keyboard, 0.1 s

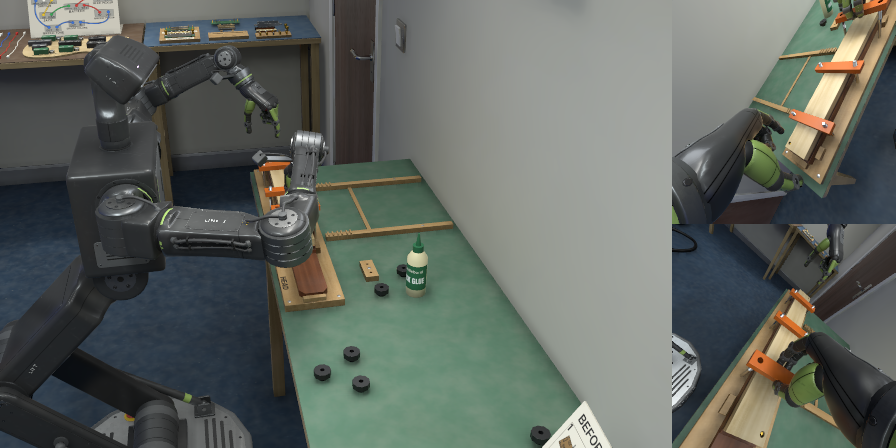R -100 801 1538, 0 100 2, -20 -2 98, 20, tips 15 30 123, 24 66 125, 6 66 125, -10 42 56, -22 42 51. L -207 765 1920, 1 100 0, -93 0 37, 49, tips 15 -3 125, 15 -90 126, 6 -44 74, -10 -40 66, -21 -39 60. Base. Camera 916, 0 48 87, 100 0 0

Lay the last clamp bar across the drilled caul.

R> f2 x14 L> x1
